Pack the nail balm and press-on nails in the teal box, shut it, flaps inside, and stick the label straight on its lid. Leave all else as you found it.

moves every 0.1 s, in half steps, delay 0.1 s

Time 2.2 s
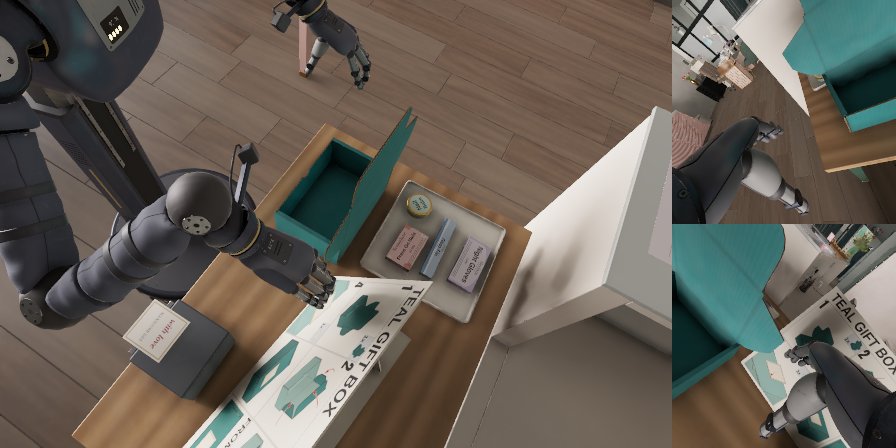C563 R494655305500600500596500473096t515488623i521606624m504606625r487607622l472604602e409655293 L511660419500600500404500526096t515512623i521394624m504394625r487393622l472396602e482639503

hold
R500496500 L500496500
R500486500e500488500 L500486500e500488500
R500474500e500474500 L500474500e500472500
R500462500e500462500 L500462500e500462500
R499454502e503456499 L499454502e501458498
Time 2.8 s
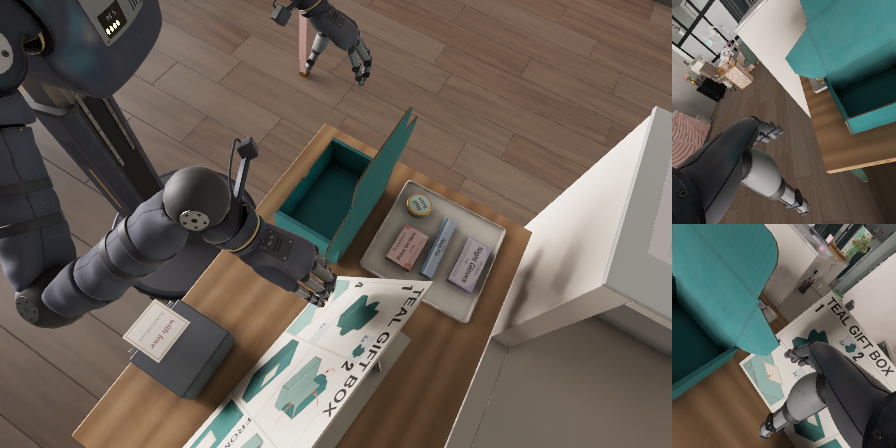C563 R494651305500600500596500473096t515488623i521606624m504606625r487607622l472604602e409652293 L511656419500600500404500526096t515512623i521394624m504394625r487393622l472396602e482636503

R499446502e505454498 L499448502e504454497
R500452500e503456499 L500452500e503456499
R500458500e500458500 L500456500e500458500
R500460500e498458499 L500460500e500458500
R500462500e497460501 L498462499e500460500
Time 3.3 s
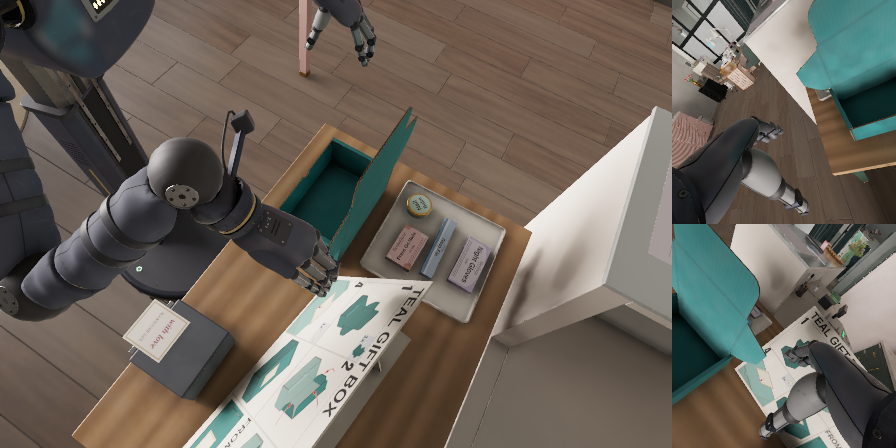C563 R494637305500600500596500473096t515488623i521606624m504606625r487607622l472604602e410638293 L511642420500600500404500526096t515512623i521394624m504394625r487393622l472396602e483622502

R500460500e499460502 L500460500e500460500
R500460500e499460502 L500460500e500460500
R500456500e500458500 L500456500e500458500
R500458500e500458500 L500458500e500458500
R500458500e500458500 L500458500e500458500
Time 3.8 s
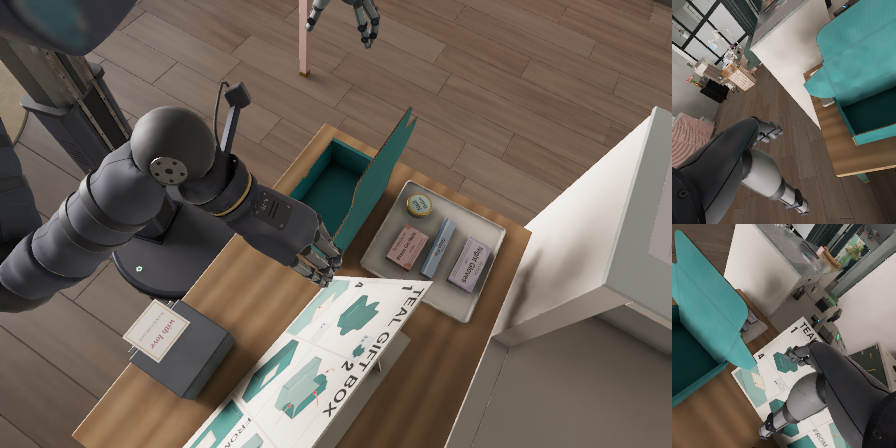C563 R494626305500600500596500473096t515488623i521606624m504606625r487607622l472604602e410626293 L511631419500600500404500527096t515512623i521394624m504394625r487393622l472396602e483611502

R498460499e498458499 L500460500e500458500
R498458499e498458499 L500460500e500458500
R499462502e497460501 L500462500e499460502
R499470502e494464503 L499470502e495464504
R500484500e494478503 L499484502e496476503
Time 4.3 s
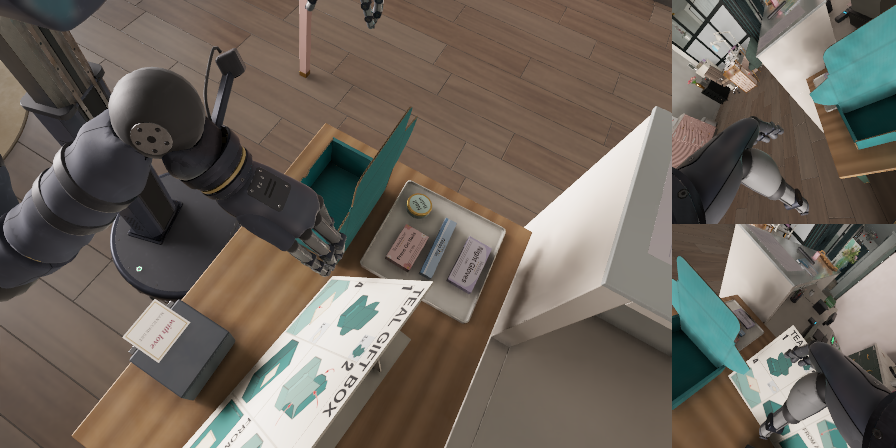C563 R494617305500600500596500473096t515488623i521606624m504606625r487607622l472604602e409617293 L511622419500600500404500526096t515512623i521394624m504394625r487393622l472396602e483602502

hold
hold
hold
hold
hold
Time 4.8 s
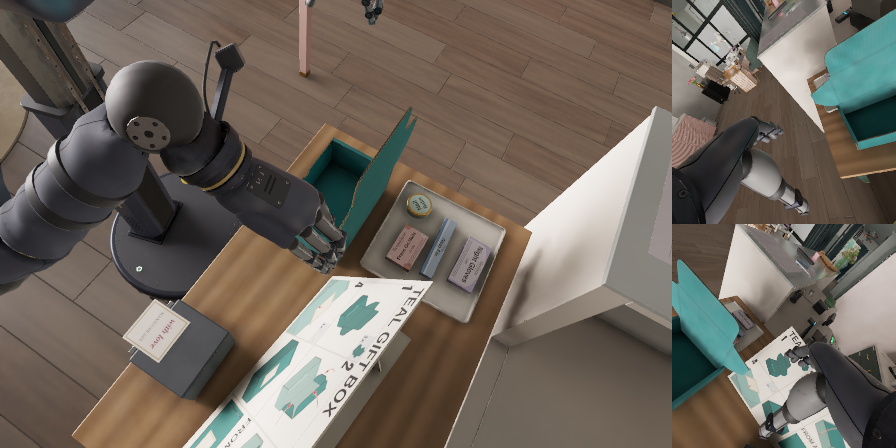C563 R494616305500600500596500473096t515488623i521606624m504606625r487607622l472604602e409615293 L511621420500600500404500526096t515512623i521394624m504394625r487393622l472396602e482599503

R499498502 B503500497
B514500485
B529499468
R508504493 L509502491 B543498453
R511508488 B552497444
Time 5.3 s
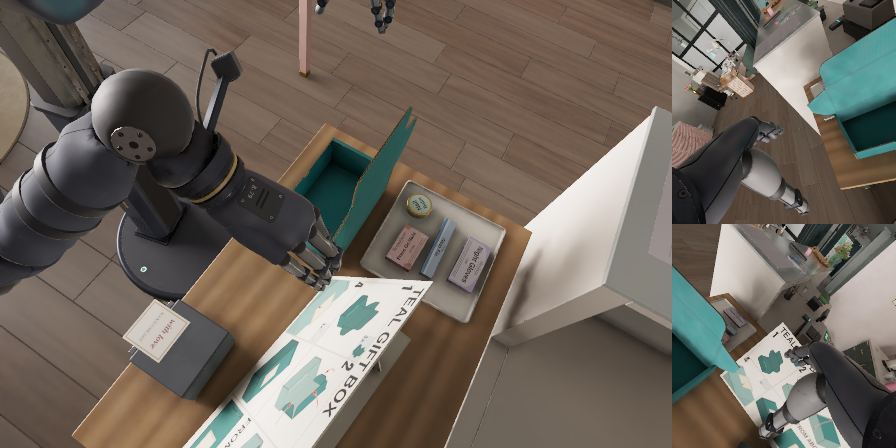C563 R494614294500600500594499465096t515488623i521606624m504606625r487607622l472604602e409615289 L521620407501600499406501535096t515512623i521394624m504394625r487393622l472396602e500599491

L510504490 B556497441
B553497443
B545498452
B532499466
B516499483
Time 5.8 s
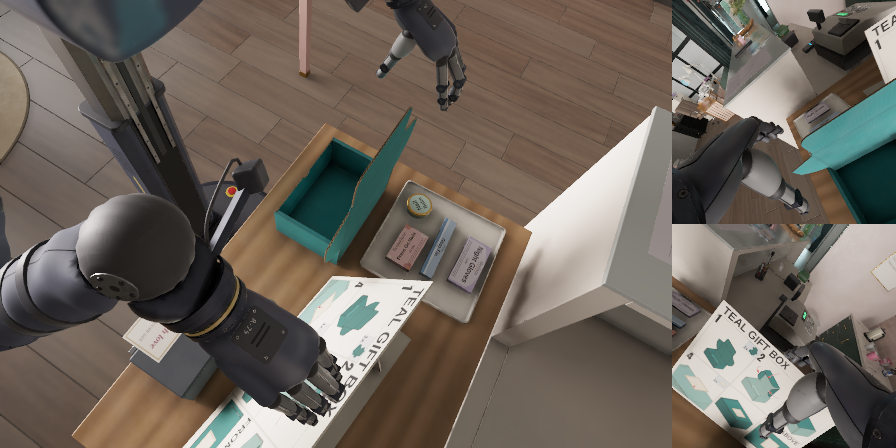C563 R495616265500600501586501448096t515488623i521606624m504606625r487607622l472604602e409615278 L543621370500600500414499552096t515512623i521394624m504394625r487393622l472396602e536599459

R495494509
R497494510 L493496512
hold
R500500500
hold
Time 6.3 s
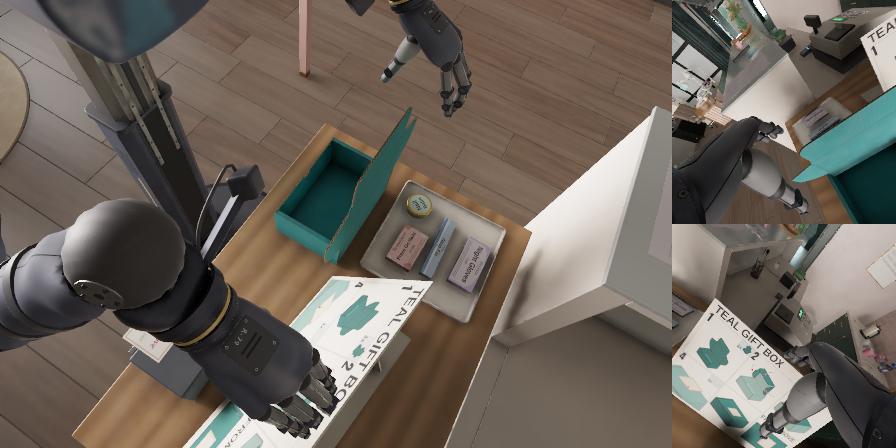C563 R494615266500600500585500448096t515488623i521606624m504606625r487607622l472604602e409615277 L542620371500600500415500552096t515512623i521394624m504394625r487393622l472396602e538599458

hold
hold
hold
hold
L535526494500520500500t500499500i500501500m500502500r500502500l500501501 B500500500
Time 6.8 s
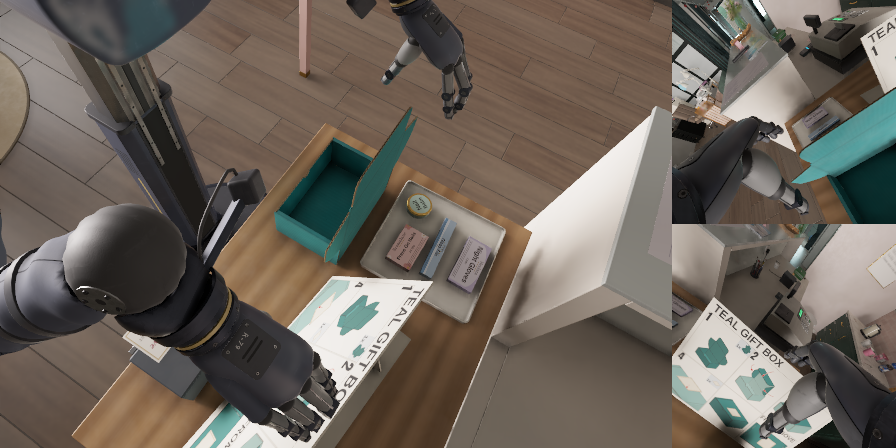C563 R494615265500600500585500448096t515488623i521606624m504606625r487607622l472604602e409615277 L542620370500600500415500552096t515512623i521394624m504394625r487393622l472396602e538599458

L568554484500540500500t500496501i500502501m500501500r500506500l500504502
L580568482500550500500t500485504i500508503m500505501r500507500l500504502
L574570480498554499500t500492501i500508501m500507500l500503502
L552576483498558499500i500505500m500510500r500505500l500505502
L528584486498560499500t500497499i500503499m500506500r500505500l500505503
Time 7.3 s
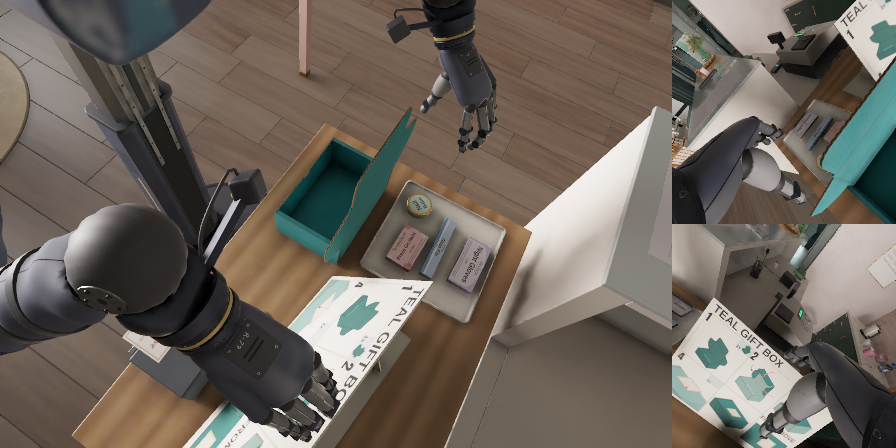C563 R494615265500600500585500448096t515488623i521606624m504606625r487607622l472604602e409615277 L559635366500600501442499581085t515503625i521404627m504400626r488400622l472400605e536598465

L508592486498558499500t500496500i500502498m500505500r500505500l500505502
L497598485498556499500t500501500i500497499m500501500r500502500l500501501
L492602482497546501500t500491501i500500501m500505500r500503500l501502501
L492600482497532501500t500500499i500502499r500505500l501504502
L492590480498518499500t500496499i500508499m500505500l500503501
